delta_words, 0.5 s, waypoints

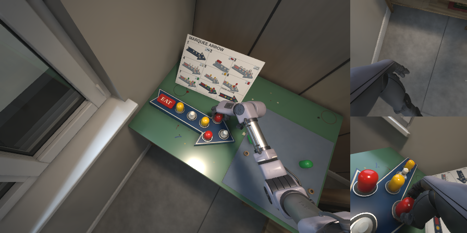R 238 843 326, 0 100 0, -84 0 54, 34, tips 15 23 124, 23 71 126, 5 72 126, -12 43 55, -28 40 51. L -159 1073 -440, 30 61 -73, 20 -79 -58, 96, tips 15 12 123, 26 -105 124, 5 -106 125, -16 -106 122, -40 -102 103. Base. Camera 1733, 0 93 36, 100 0 0

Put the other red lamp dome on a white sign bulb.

R right 0 tipaway 0 open 17t500490500i501510500m500510499r500499504l500499503 L right 0 tipaway 0t500500500i500500500m500500500 B500500500
